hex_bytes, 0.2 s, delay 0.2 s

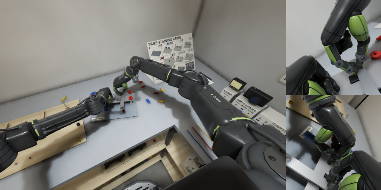R -131 502 504, -1 100 0, -99 -1 -11, 0, tips 16 44 122, 23 56 123, 6 55 124, -10 41 63, -21 40 57. L -191 522 479, 12 92 37, 22 34 -91, 0, tips 21 -44 81, 17 -49 125, 6 -43 74, -10 -40 67, -22 -39 60. Base. Head -23 46. Camera 575, 0 72 70, 100 0 0

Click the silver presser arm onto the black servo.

7FE8088028008008009998067AA8037FB7E98037FF8007FE8008008008008008007F97FF801800800800FFF800800800800800800800800800800800800800800800800800800800800
